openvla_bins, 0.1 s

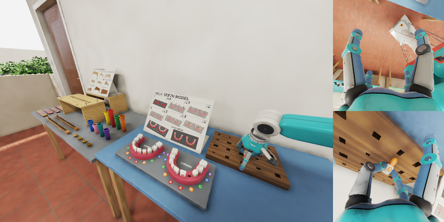R 370 194 513, 15 73 67, -76 -35 55, 14, tips 0 -14 124, 86 0 116, 0 14 124, -87 0 116. L -230 -161 86, 0 92 39, 88 -19 44, 126, tips 0 73 123, 73 0 123, 0 -73 123, -73 0 123. Base. Head -29 23. Camera 1250, 0 -92 -39

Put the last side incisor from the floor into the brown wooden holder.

126 129 129 129 123 120 1 128 128 128 128 128 128 128 128 128 128 128 128 128 128 128 128 128 128 255 128 128 128 128 128 128 128 128 128 128 128 128 128 128 128 128 128
